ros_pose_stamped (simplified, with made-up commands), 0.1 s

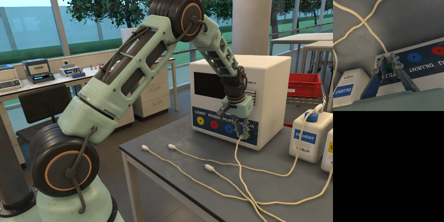R 690 126 93, 34 8 -94, -20 98 1, 16. Base. Camera 18 -403 532, 48 80 -36, 84 -54 -8
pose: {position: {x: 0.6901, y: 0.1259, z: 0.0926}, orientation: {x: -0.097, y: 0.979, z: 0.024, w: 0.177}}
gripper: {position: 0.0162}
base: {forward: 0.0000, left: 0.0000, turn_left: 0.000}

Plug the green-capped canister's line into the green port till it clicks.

pose: {position: {x: 0.7006, y: 0.1290, z: 0.0934}, orientation: {x: -0.097, y: 0.978, z: 0.026, w: 0.185}}
gripper: {position: 0.0002}
